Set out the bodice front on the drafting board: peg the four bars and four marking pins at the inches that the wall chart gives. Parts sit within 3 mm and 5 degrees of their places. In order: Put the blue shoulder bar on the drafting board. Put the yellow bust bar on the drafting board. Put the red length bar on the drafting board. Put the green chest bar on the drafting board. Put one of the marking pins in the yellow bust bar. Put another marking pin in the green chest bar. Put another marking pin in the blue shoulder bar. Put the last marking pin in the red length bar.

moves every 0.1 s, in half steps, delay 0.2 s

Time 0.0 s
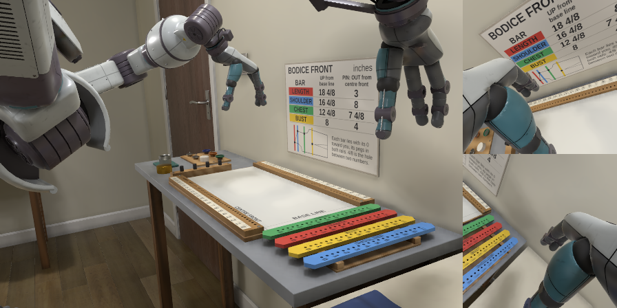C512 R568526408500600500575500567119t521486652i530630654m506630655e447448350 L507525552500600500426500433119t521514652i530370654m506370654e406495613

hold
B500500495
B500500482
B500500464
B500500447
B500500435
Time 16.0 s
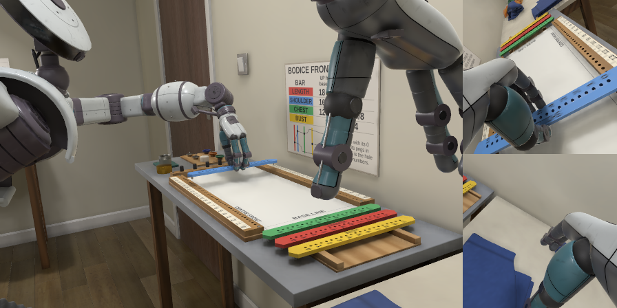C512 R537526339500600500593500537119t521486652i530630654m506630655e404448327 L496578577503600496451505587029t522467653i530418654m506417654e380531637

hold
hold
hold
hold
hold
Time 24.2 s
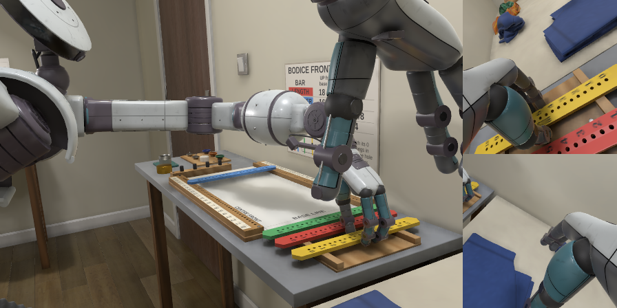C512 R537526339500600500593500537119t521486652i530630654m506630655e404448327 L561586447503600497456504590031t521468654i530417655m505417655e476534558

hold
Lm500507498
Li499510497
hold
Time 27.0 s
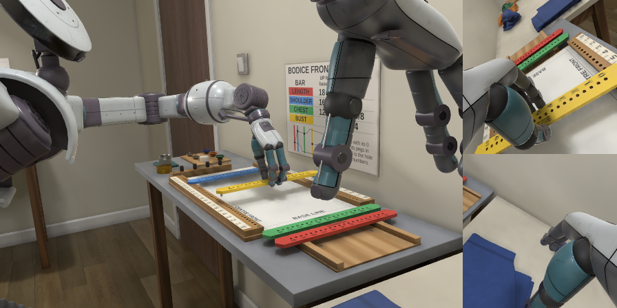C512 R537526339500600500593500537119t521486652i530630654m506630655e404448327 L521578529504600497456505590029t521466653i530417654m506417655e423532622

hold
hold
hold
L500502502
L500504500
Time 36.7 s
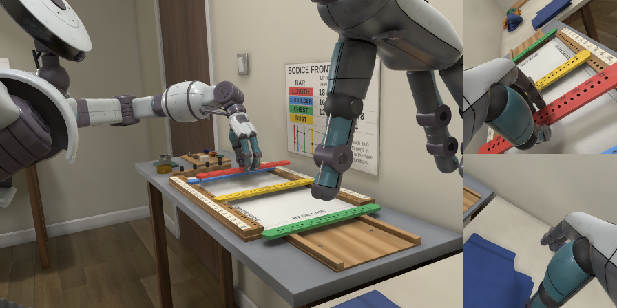C512 R537526339500600500593500537119t521486652i530630654m506630655e404448327 L504575562506600493457509590029t522467653i530418654m506418655e393534634

L453506598e431496511
L459514585e443494508
L466516569
L476518547
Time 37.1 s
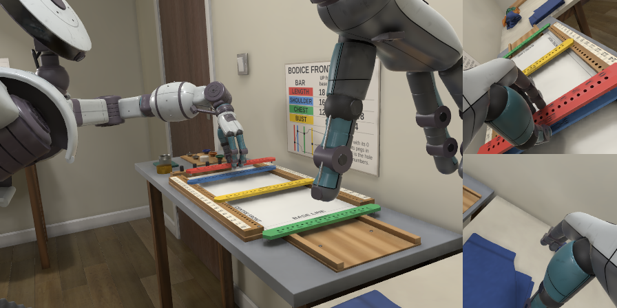C512 R537526339500600500593500537119t521486652i530630654m506630655e404448327 L493576584506600493457509590029t522467653i530418654m506418655e374533637

L487512531
L494508513
hold
hold
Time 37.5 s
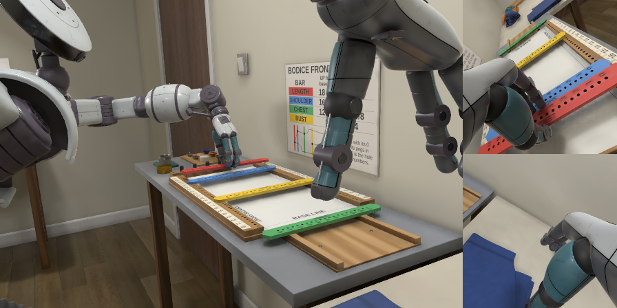C512 R537526339500600500593500537119t521486652i530630654m506630655e404448327 L490579591505600493457509590029t522467653i530418654m506418655e370533638

hold
L500500500
L500504500500500498500
L502506500502500498500
L500508500502500498500
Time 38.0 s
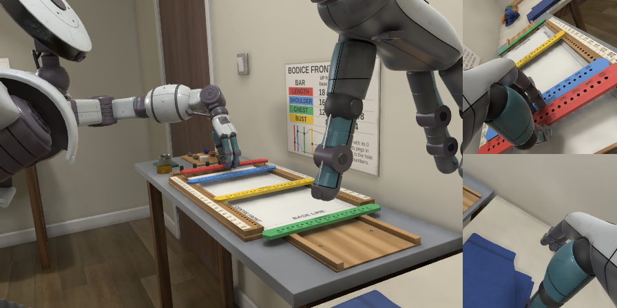C512 R537526339500600500593500537119t521486652i530630654m506630655e404448327 L490579591505600493457508590029t522467653i530418654m506418655e370533638

L500510500502500498500
L500512500
L500512500
L500512500
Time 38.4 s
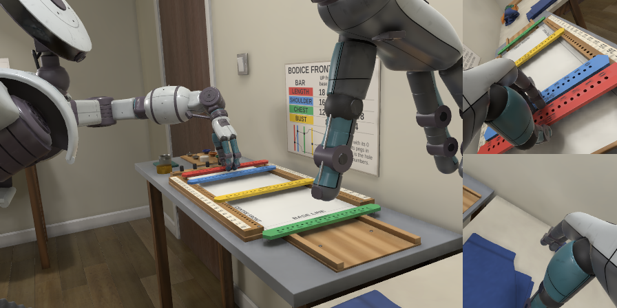C512 R537526339500600500593500537119t521486652i530630654m506630655e404448327 L490581591507600494457508590029t522467653i530418654m506418655e369534638

L500512500
L500510500
L500508500
L500498500
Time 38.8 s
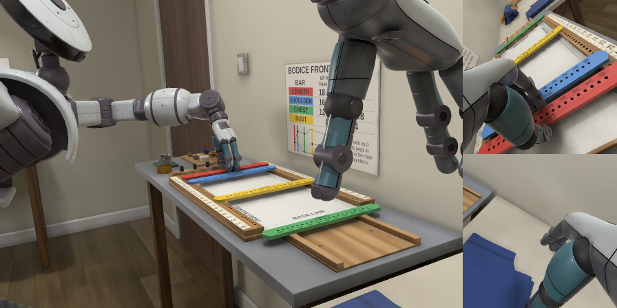C512 R537526339500600500593500537119t521486652i530630654m506630655e404448327 L490584591507600494457509590028t522467653i530418654m506418655e369534637

L500498500
hold
hold
hold
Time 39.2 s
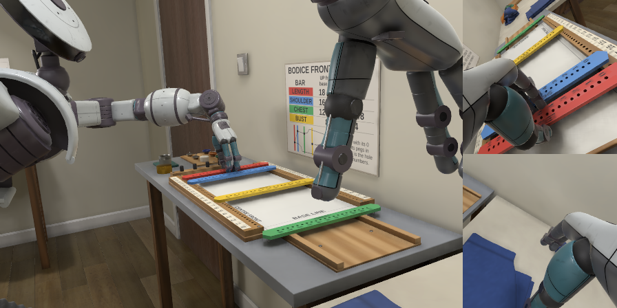C512 R537526339500600500593500537119t521486652i530630654m506630655e404448327 L490584591507600494457509590029t522467653i530418654m506418655e369535637

hold
L498500502t500491498i500505499m500504499
Lt499500500i500501500m500501500
Lt500501500i500499500m500499500
L499500504
Lt500501500i500499500m500499500
L498498502i500499500m500499500
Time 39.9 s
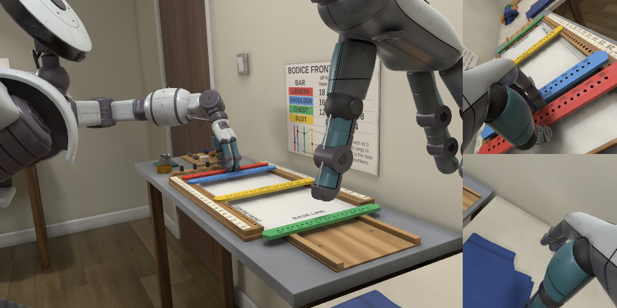C512 R537526339500600500593500537119t521486652i530630654m506630655e404448327 L490583591507600494457509590031t521469653i530417655m506417655e369535637

L500492500t500503500i500497500m500497500
L501482496m500497499
L509472482
L516466467i500501500
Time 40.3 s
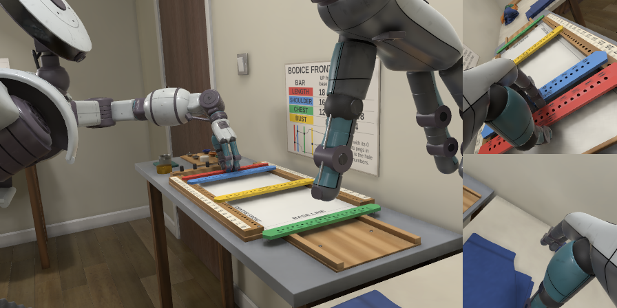C512 R537526339500600500593500537119t521486652i530630654m506630655e404448327 L490583592507600494457508590035t521470653i530414655m506414656e369534637

L530470440i500501500
L540478417e560498493
L549490402e572498491
L552496395e579500488
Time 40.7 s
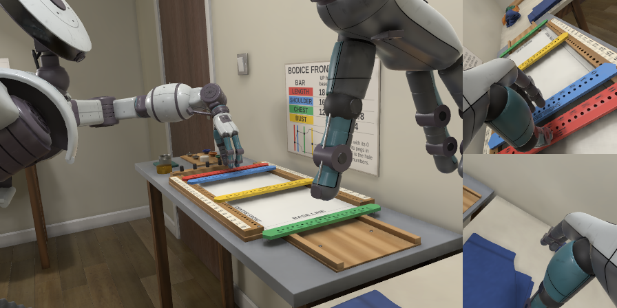C512 R537526339500600500593500537119t521486652i530630654m506630655e404448327 L493577586507600494457509590038t521471653i530413655m506412655e373534637

L552500393500500500500e586506482
L552498393500500500500e584502481
L552500393
L551502391500500500500
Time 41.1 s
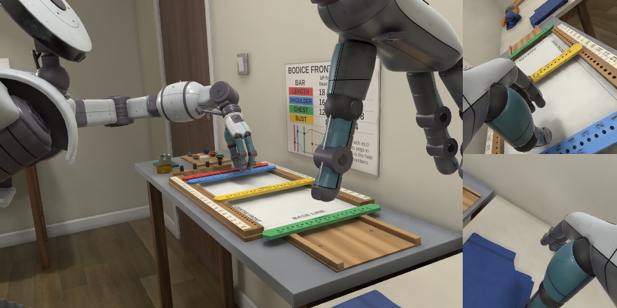C512 R537526339500600500593500537119t521486652i530630654m506630655e404448327 L503576565506600494457508590038t521471653i530413655m506412655e389534635

L552500393e590500467
L552500393500500500500e594496460
L552500393e592496457
L551500391500500500500e591496453
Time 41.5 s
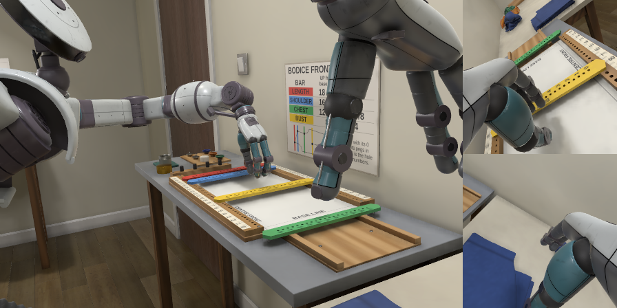C512 R537526339500600500593500537119t521486652i530630654m506630655e404448327 L514576544505600495457507590038t521471653i530413655m506412655e408534629

L554500393e592494447
L554500393
L552500393502500500500
L552500395e585492434
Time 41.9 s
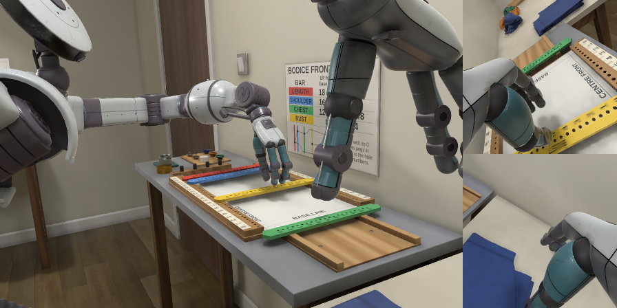C512 R537526339500600500593500537119t521486652i530630654m506630655e404448327 L524575522504600495457506590038t521471653i530413655m506412655e427533620

L552500393e584490428
L552500393500498498500e580492424
L552502395e573494424
L551504401e567496423
